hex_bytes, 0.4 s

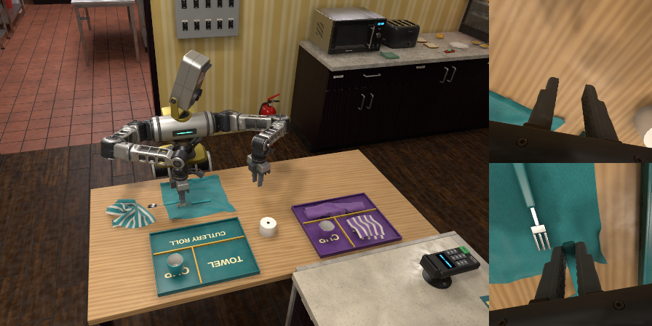R -224 1098 1244, 0 100 -1, 33 -1 -94, 13. L 102 1071 1347, 0 100 0, 59 0 -81, 28. Base. Camera 1178, 2 58 81, 100 -4 0

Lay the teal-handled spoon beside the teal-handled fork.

B326C68A37FB7F6821EC181C8647FE8057FF9C9BD8800800800
